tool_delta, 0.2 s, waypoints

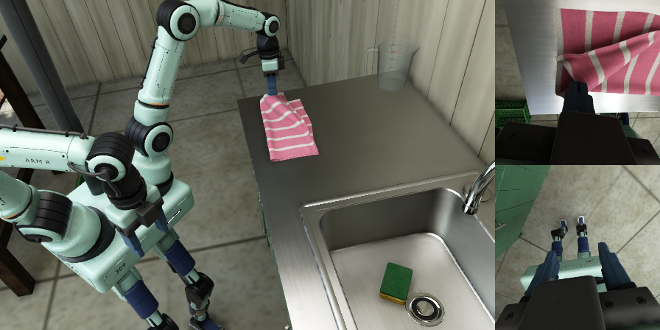R -276 641 498, 0 100 0, -59 0 -81, 59. L -3 744 1158, 0 100 -9, 1 -9 -100, 2. Camera 1733, -8 68 73, 99 12 0

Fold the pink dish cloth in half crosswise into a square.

R500499500500500501500 L509496508501500500501
